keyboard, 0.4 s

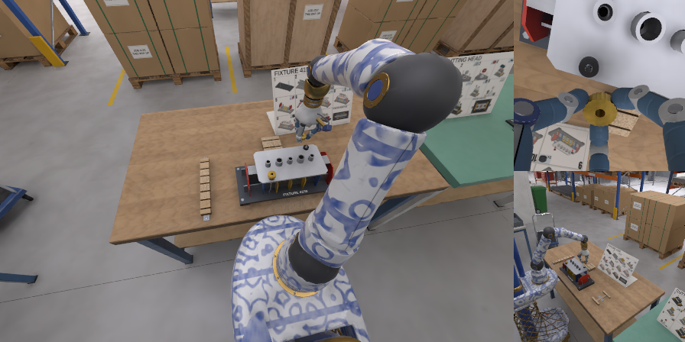R 175 527 509, 0 100 0, -100 0 3, 24, tips 0 -20 146, 18 10 146, -17 10 146. Base. Camera 714, 0 83 55, 100 0 0

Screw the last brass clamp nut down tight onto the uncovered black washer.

> d22 f8 s17 q9 x15
